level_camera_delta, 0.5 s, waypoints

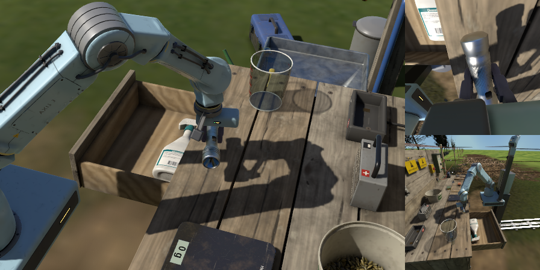R 43 837 941, 0 100 1, 100 0 -6, 29. Base. Camera 1756, 3 66 75, 100 -4 0

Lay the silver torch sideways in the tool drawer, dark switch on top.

R364511632499518500471 B500500500
